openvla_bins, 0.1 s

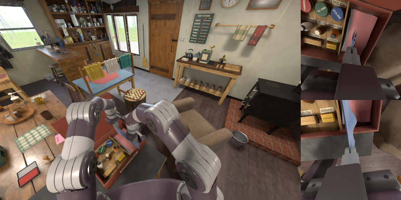R -105 276 685, -1 78 63, 54 -52 66, 3. L -261 203 768, 0 78 62, 54 -52 66, 2. Base. Camera 894, 0 -77 -64

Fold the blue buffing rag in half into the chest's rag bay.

128 128 128 128 128 128 11 128 128 128 128 128 128 0 130 125 124
